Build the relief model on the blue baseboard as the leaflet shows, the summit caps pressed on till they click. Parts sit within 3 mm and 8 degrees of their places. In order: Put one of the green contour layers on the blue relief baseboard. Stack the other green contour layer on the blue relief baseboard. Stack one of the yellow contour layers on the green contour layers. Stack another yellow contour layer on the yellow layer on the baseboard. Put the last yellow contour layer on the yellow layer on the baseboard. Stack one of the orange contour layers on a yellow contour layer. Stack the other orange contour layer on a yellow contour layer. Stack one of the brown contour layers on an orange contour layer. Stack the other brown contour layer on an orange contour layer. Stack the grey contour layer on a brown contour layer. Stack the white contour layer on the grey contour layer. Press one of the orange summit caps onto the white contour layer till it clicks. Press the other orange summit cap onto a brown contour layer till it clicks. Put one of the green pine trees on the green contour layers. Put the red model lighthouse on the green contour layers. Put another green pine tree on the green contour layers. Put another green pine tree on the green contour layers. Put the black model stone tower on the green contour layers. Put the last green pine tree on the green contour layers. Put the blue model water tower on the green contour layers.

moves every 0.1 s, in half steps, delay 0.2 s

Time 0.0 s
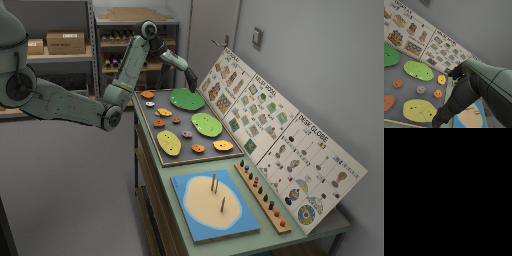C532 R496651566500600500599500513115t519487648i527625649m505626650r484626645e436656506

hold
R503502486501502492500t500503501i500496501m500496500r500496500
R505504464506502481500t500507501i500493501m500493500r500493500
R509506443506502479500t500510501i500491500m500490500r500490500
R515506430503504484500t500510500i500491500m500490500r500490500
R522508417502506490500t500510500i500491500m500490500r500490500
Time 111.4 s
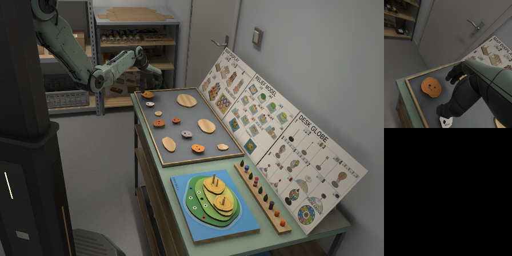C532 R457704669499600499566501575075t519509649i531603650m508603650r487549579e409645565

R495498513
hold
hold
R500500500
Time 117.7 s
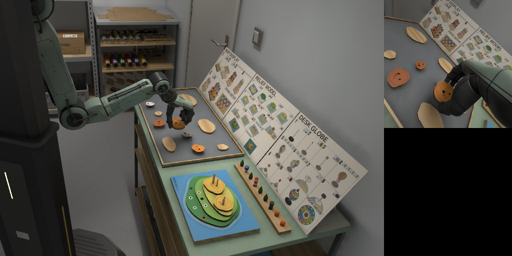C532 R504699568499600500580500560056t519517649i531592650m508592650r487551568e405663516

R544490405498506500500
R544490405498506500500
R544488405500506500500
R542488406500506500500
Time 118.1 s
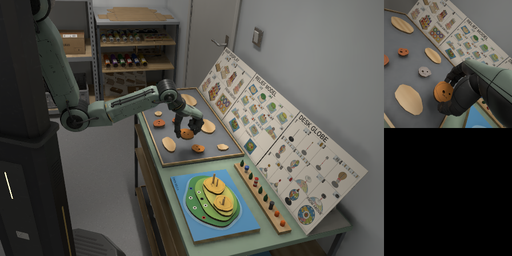C532 R514696547500600500583500556056t519517649i531592650m508592650r487551568e410662512

R542490406498506500500
R542490404498506500500
R544488405498506500500
R544488405498506500500
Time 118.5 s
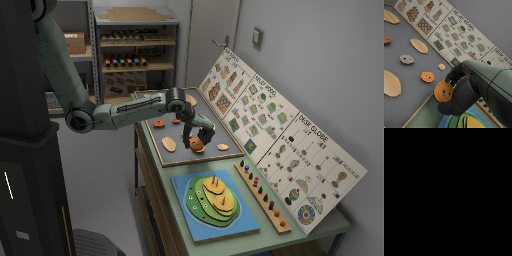C532 R524694525500600501585500553056t519517649i531592650m508592650r487551568e418660508

R542490406498506500500
R542490408498506500500
R541490412498506500500
R535492423500506500500
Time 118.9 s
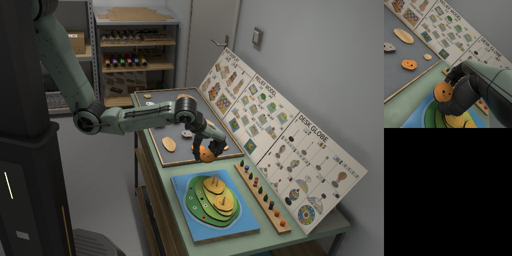C532 R534692504499600500587500549056t519517649i531592650m508592650r487551568e428656501

R528500438
R518514459
R510524478
R504518491
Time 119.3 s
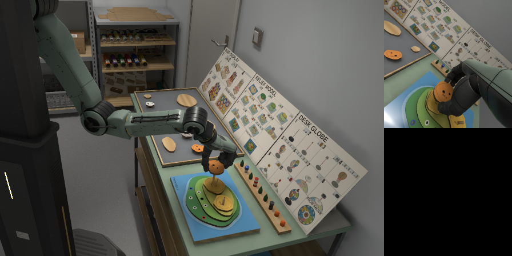C532 R540692490499600501588500547056t519517649i531592650m508592650r487551568e435652495

hold
hold
hold
hold
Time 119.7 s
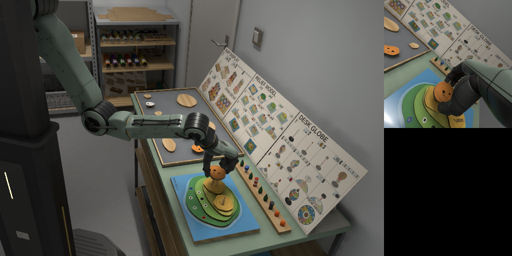C532 R541695489499600500588500547056t519517649i531592650m508592650r487551568e436652494

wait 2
R500502500500504500500
R502504500500508500500
R502508502
R500512502
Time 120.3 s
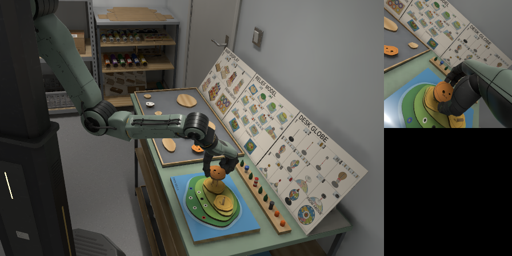C532 R541695489499600500590500544056t519517649i531592650m508592650r487551568e435652495

R498516500
R500518498
R500520498
R500522500
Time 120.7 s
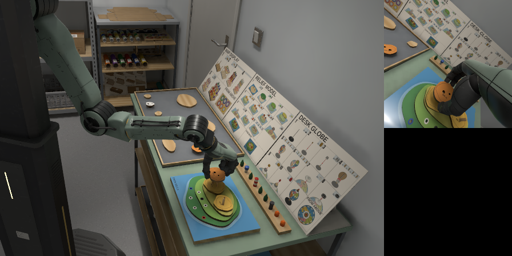C532 R541699489499600500590500544056t519517649i531592650m508592650r487551568e435652495

R498522502
R500520502
R500518500
R500516500
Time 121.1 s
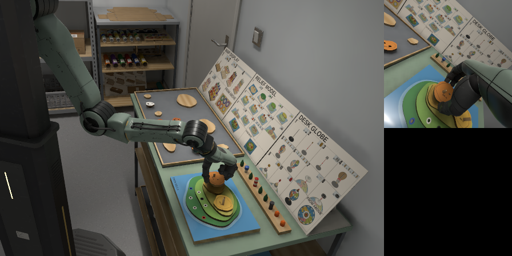C532 R541704489499600500590501544056t519517649i531592650m508592650r487551568e434653495

R500514500
R500512500
hold
hold
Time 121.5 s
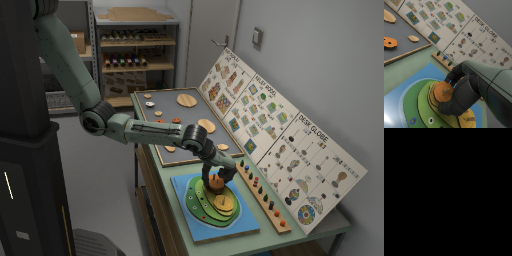C532 R541707489499600500590500544056t519517649i531592650m508592650r487551568e434653495

hold
Rt501510499i499495499m500495499
Rt501500500i500499500m500499500
Rt500499500i500501500m500501500
Ri500501500
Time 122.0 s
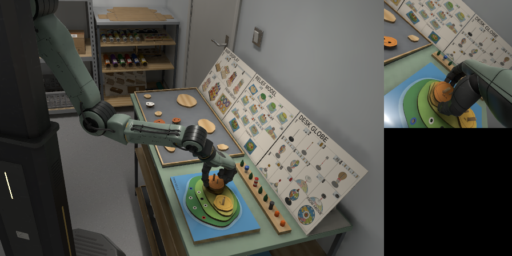C532 R541707489499600500590500544058t520515649i531592650m508592650r487551568e434653495

Rt499500500i500501500m500501500
Ri500501500m500501500
Rt500497500i500504500m500504500
Ri500503500m500503500
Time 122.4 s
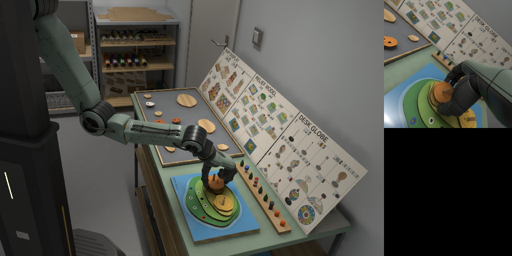C532 R541707489499600500590500544061t519514649i531593650m508594650r487551568e434653495

Rt500499500i500503500m500503500r500499503
Rt500502500m500501500r500499506
Rr500499506
Rt500502500r500499507
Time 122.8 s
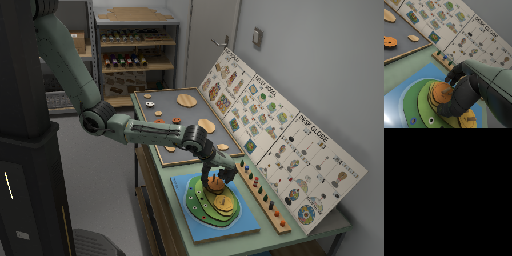C532 R541707489499600500590500544066t519512649i531597650m508598650r487550571e434653495

Rr500499506
Rt500501500
R499490504r500500502
R496474511500498500500r500500501
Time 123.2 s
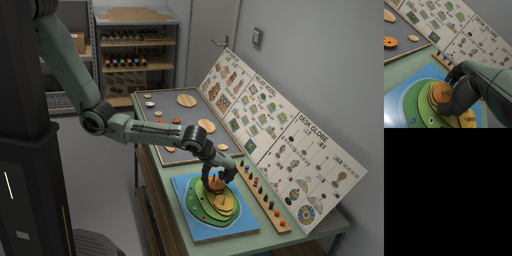C532 R541707489499600500590500544064t519514649i531597650m508598650r487548578e434653495

R493472529500492500500
R488484553500484500500
R484496572500478500500
R480502584500476500500
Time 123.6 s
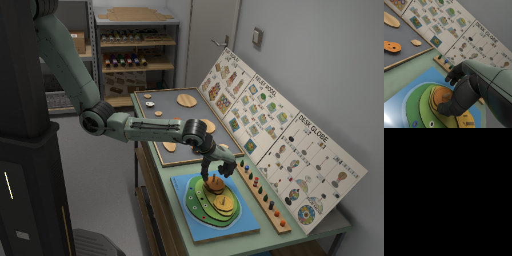C532 R540702496500600500587500550064t519514649i531597650m508598650r487548579e433653497

R481504592500474500500
R480502596500470502500
R478502598502470502500
R478502598502472500500
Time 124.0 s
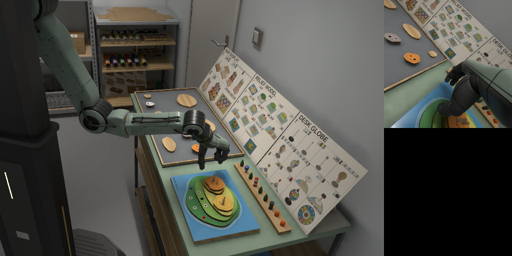C532 R535703516500600499575501566064t519514649i531597650m508598650r487548579e431655503

R478504594502472500500
R479502592502472500500
R482502586502474500500
R484502576502476500500
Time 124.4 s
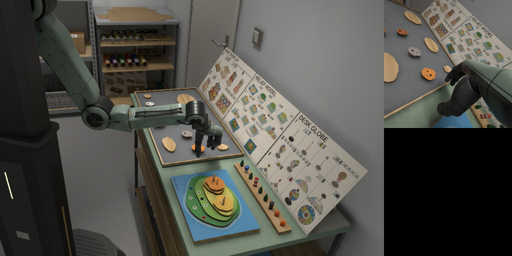C532 R530703537500600499558501581064t519514649i531597650m508598650r487548579e431655509

R486502564502482500500
R488500551500486500500
R492500533500490500500
R497500514
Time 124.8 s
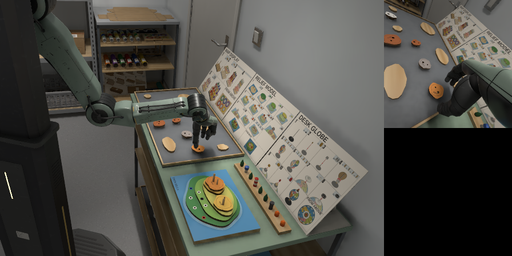C532 R527704552499600499545501589064t519514649i531597650m508598650r487548579e433654514

hold
R500498500
hold
hold
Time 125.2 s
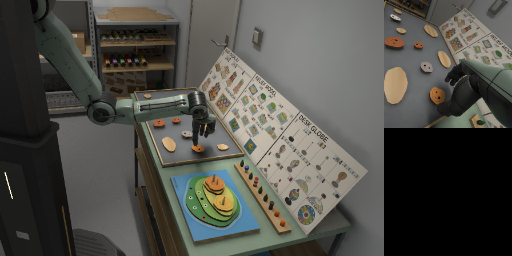C532 R526704554499600499544501590064t519514649i531597650m508598650r487548579e433654514

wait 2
R500514500t500501500
R500530500
R500536500
R500536500
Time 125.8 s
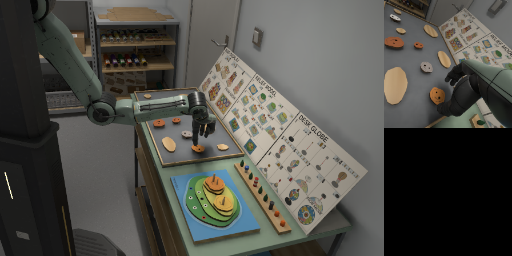C532 R526706554499600499544501590064t519515649i531597650m508598650r487548579e433654514

R500534500
R500530500
R500526500
R498520500
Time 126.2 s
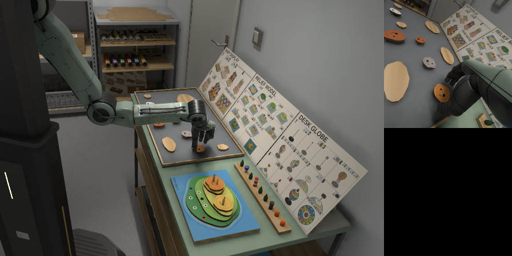C532 R526714554499600499544501590063t519515649i531597650m508598650r487548579e433654514

R498510500
hold
R500500500
hold
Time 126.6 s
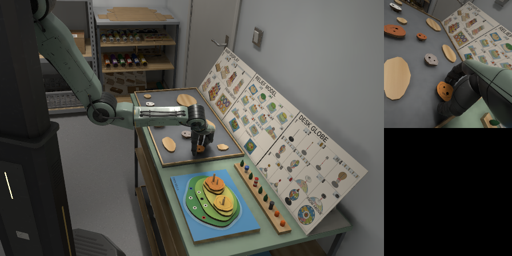C532 R526718554499600499544501590063t519515649i531597650m508598650r487548579e433654514

Rt500502500i500498500m500498500
Rt500505500i500495500m500495500
Ri500495500m500495500
Rt500504500i500495500m500494500
Rt500504500i500494500m500494500
Rt500504500i500494500m500494500
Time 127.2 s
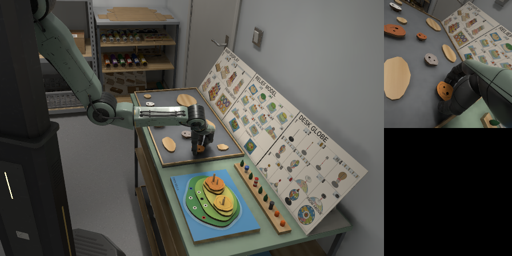C532 R526718554499600499544501590053t520520649i531592650m508592650r487548579e433654514

Rt500504500i500494500m500494500
Rt500501500i500499500m500499500
Rt500508499i499497499m500497499r500500499
Rt501515497i499494498m500494497r500500496
R500498500t501519496i499491498m500491497
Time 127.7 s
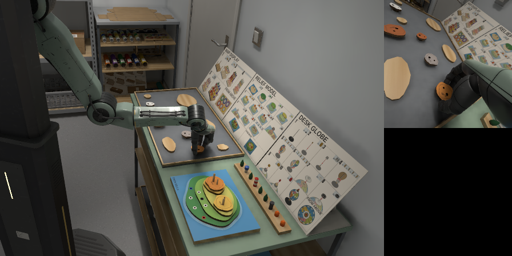C532 R526718554499600499544501590048t520521649i531587650m508588651r487548579e433654514

R500482498r500500496
R501466494t501518497i499490499m500490498r500500497
R504458476500506498500r500500497
R510458457500514500500r500501497
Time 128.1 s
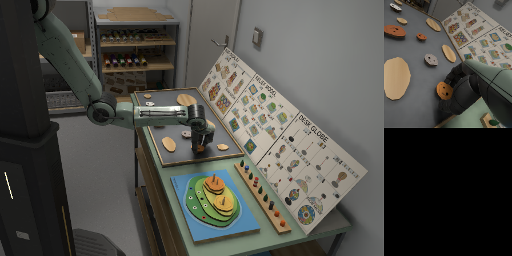C532 R527715553500600499544501590045t520523648i531587650m508587650r487549575e433654514

R514462436500518502500
R519466418500522500500i499491498r500501497
R521470408500524500500
R522468404500526500500r500501497
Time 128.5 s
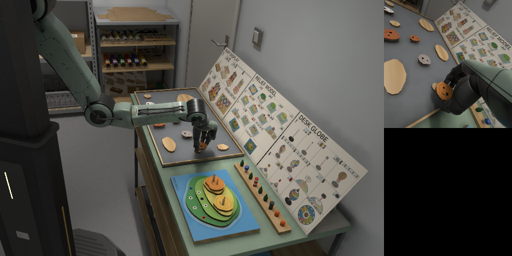C532 R529706542500600500554500584045t519522649i531586650m508587650r487550571e431655510

R520468404500526500500
R520468404500524502500
R522466404498524502500
R524466405498526500500
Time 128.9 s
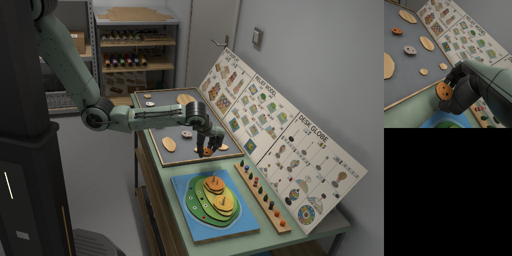C532 R534699521500600501569500572045t519522649i531586650m508587650r487551568e433654503

R522470406500526500500
R520476404498524500500
R522486402498524500500
R522496402500526500500
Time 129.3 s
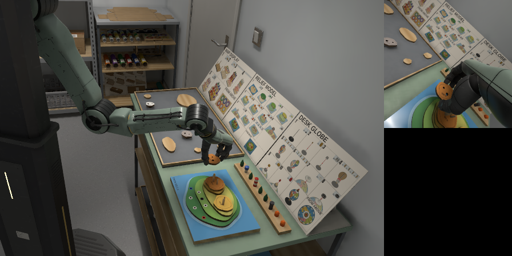C532 R539692499500600501582500557045t519522649i531586650m508587650r487551568e436652496

R522506404498526500500
R521516410498524500500
R517520422498520500500
R514522437498516500500
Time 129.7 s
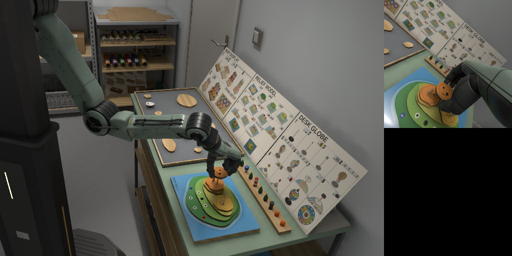C532 R544692477499600501592500540045t519522649i531586650m508587650r487551568e440648489

R510526457498510500500
R504530476
R501520492t502519497r500501500
hold
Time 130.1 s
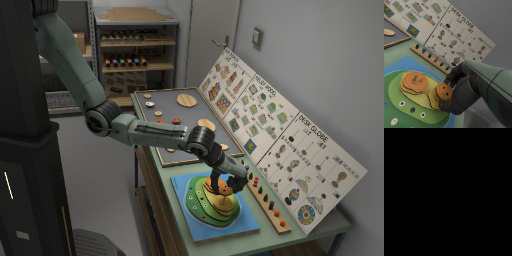C532 R547698465499600501595501530045t519522649i531586650m508587650r487551568e442646485

R500500502
hold
hold
hold
